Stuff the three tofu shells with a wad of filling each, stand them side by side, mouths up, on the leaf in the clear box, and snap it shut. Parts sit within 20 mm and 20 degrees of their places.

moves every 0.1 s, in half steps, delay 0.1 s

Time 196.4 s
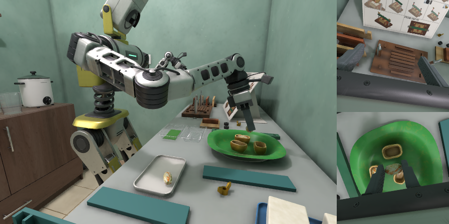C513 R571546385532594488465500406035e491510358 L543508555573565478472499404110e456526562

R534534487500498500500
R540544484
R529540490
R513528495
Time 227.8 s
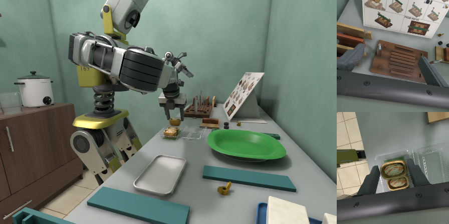C513 R509556440513591540595500469055e487501347 L543508555573565478472499404110e456527562

R500520498
R498512498500500500505
R500506500
hold
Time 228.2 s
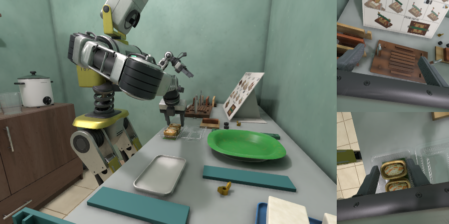C513 R509560439513591540595500469060e486503347 L543508555573565478472499404110e456527562

hold
R500480500
R504458497
R522438487496500511500
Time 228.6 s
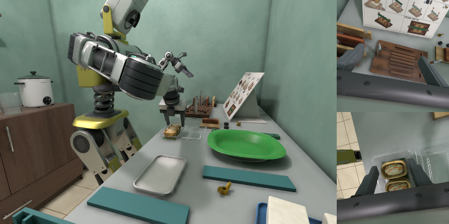C513 R510557439513591540595500469060e486501347 L543508555573565478472499404110e456527562

R542430475495500524500
R564448463493498534500
R578474454492496542500
R580488453494494542500
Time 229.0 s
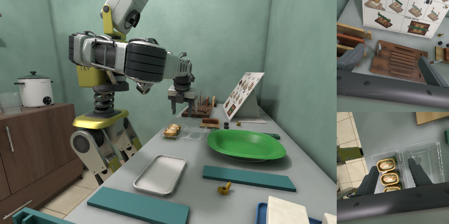C513 R518546434498593536594514469060e490493348 L543508555573565478472499404110e456527562

R577494456494494540500
R564498465495496534500
R546500474497496523500
R525502483497498513500
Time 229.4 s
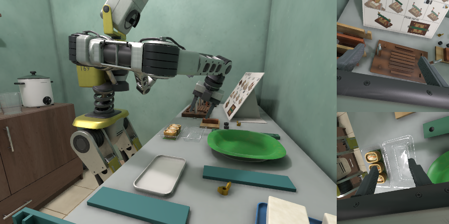C513 R534544425469589532587541472060e498492359 L543508555573565478472499404110e456527562

hold
hold
R502500500
R502500500500500500500
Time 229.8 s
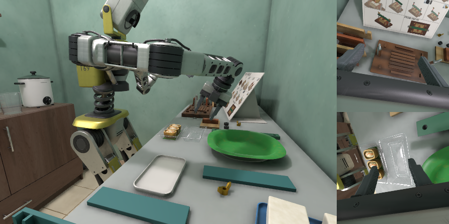C513 R538544423463588530585545472060e500492364 L543508555573565478472499404110e456527562

R500506502
R500522508
R501544514
R500566522
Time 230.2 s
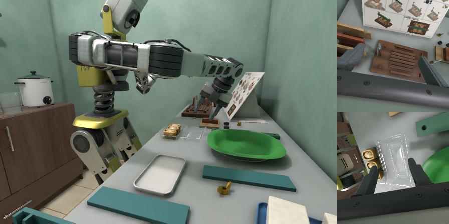C513 R538548424463588530585545472060e500494365 L543508555573565478472499404110e456527562

R497572525
R489552518
R484526511
R485512505
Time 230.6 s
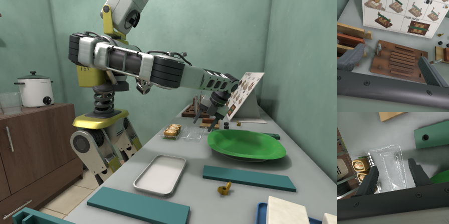C513 R537560428463588530585546472060e500500369 L543508555573565478472499404110e456527562

R490506502
R496504501
hold
hold
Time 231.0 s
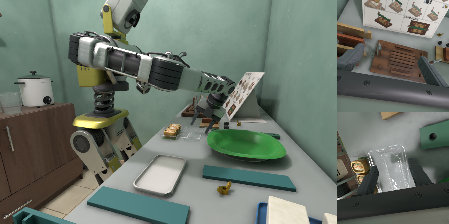C513 R535562429463588530585545472060e500501368 L543508555573565478472499404110e456527562

R500484502
R498468502
R492446502500500498500
R484432503499500494500
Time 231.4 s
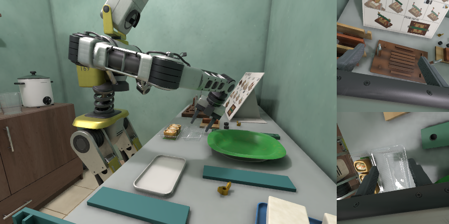C513 R534558429463588530585545472061e500499367 L543508555573565478472499404110e456527562

R471432510496500489500
R458440515495500485500
R446450517494500483500e487462466
R438460519494500481500e488464472
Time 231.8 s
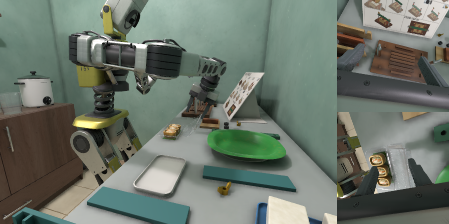C513 R527543432472592528589536471060e497489359 L543508555573565478472499404110e456527562

R433474522494500481500e493470483
R429486525494500483500
R428500525495500485500
R429514523494500483500
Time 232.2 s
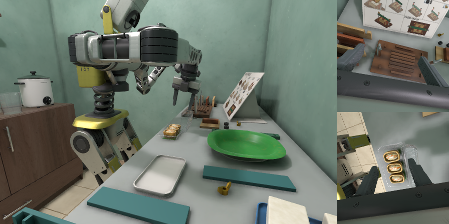C513 R514538436485596524593522469060e496485356 L543508555573565478472499404110e456527563

R433528522494498483500
R437538521495498485500
R445550519495500485500
R454556515495502487500
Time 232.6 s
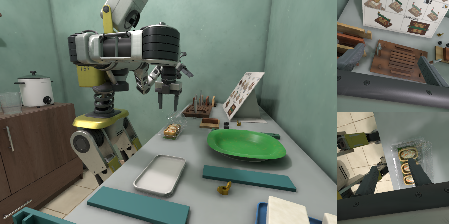C513 R497545441499598519595507469060e499486360 L543508555573565478472499404110e456527563

R467546511496500493500
R483532506
R492518502
R498506500
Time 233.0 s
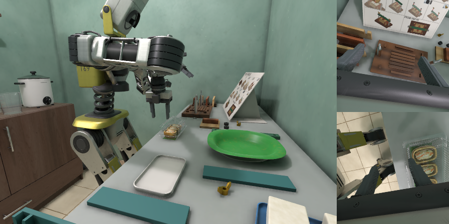C513 R491553443504599517595501469060e500490363 L543508555573565478472499404110e456527563

hold
hold
R506484499
R513468491502500500500
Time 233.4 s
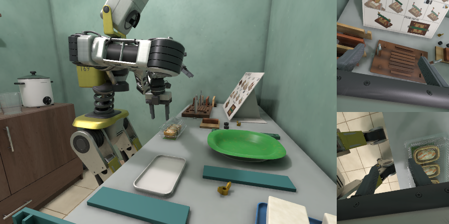C513 R491553443504598517595502469060e500490363 L543508555573565478472499404110e456527563

R527458472511500496500
R541460451521500492460
R549480439527502491460
R547504439528500488460
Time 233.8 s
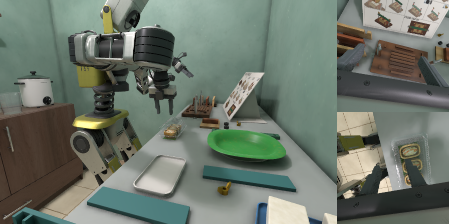C513 R498545436508596527595501469034e493487352 L543508555573565478472499404110e456527563

R529524461521500492479
R509536486509500496500
R500532498
R498522500502500500500
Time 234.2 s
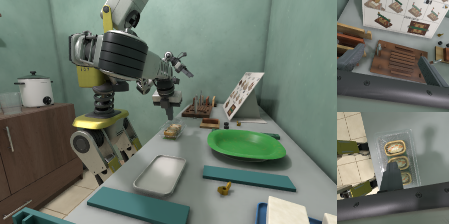C513 R503551429513591539595500469000e479493338 L543508555573565478472499404110e456527563

R500516500e498504500
R500516500e500502502
R500516500
R498518500
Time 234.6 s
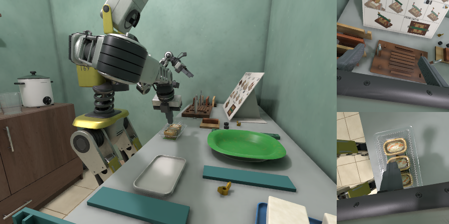C513 R503554429513591540595500469000e478494337 L543508555573565478472499404110e455526562

R500518500
R502518500
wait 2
R500502500
R502480498
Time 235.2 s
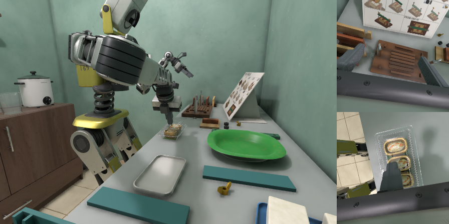C513 R503555429513590541595500469000e478494337 L543508555573565478472499404110e455527562

R505442493
R509414482
R518418460
R530432437500500500540
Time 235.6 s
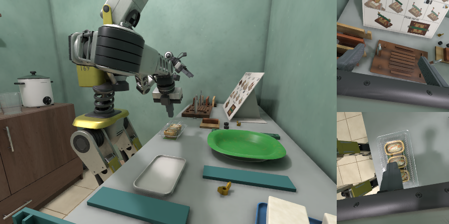C513 R504544427513591540595500469000e477488336 L543508555573565478472499404110e456526562

R535444423500500500540
R535454423500500500540
R529468441500500500540
R519480462
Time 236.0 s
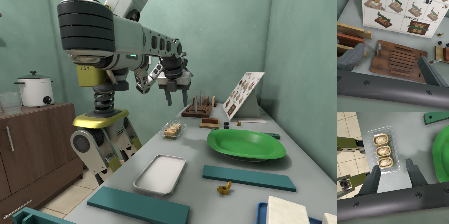C513 R512530410513591540595500469066e464481328 L543508555573565478472499404110e456526562

R511490482
Re498492498
hold
hold
